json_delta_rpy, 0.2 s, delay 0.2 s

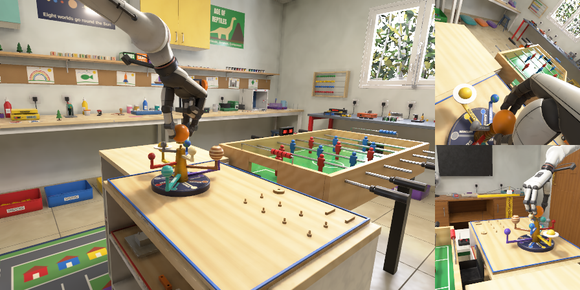R 658 54 970, 0 1 -100, 92 38 0, 48, tips 21 31 176, 34 99 178, 9 100 178, -14 61 79, -31 60 72. Base. Camera 292 -677 1101, 56 80 -21, 82 -57 2

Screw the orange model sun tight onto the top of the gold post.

{"arm": {"position": {"x": 0.3, "y": -0.1, "z": -7.8}, "grip": 0.24}}
